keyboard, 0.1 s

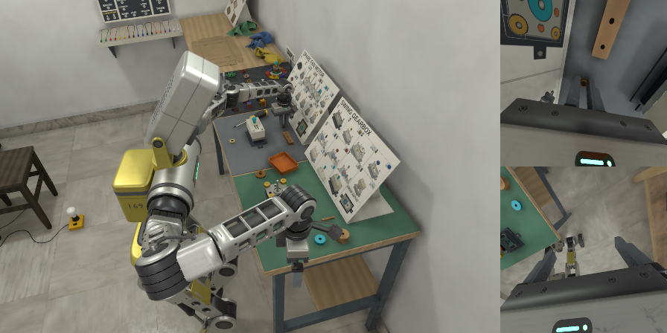R 69 763 497, 0 100 0, 0 0 -100, 110. L 112 1035 1441, 0 100 0, -96 0 -28, 13. Base. Camera 1055, -3 67 74, 100 5 0

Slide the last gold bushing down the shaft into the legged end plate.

L> a1 r11 s11 x13
